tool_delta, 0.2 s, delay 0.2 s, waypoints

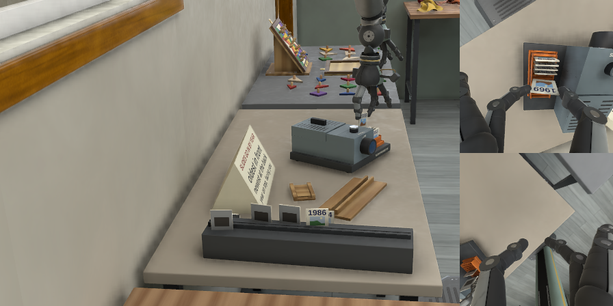R 486 511 2256, 0 100 0, 83 0 56, 27, tips 0 -23 145, 23 99 132, 0 21 147, -23 103 129. L 386 579 1917, -7 99 -8, -66 -11 -74, 43, tips 0 46 145, 23 -103 128, 0 -16 146, -23 -103 128. Base. Camera 702, -2 34 94, 100 6 0

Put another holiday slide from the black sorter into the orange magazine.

R500500500500500500501t500500500i500502498m500501500r500500500 L500500508500499500485t500493500i500500500m500508497r500500500 B501500500
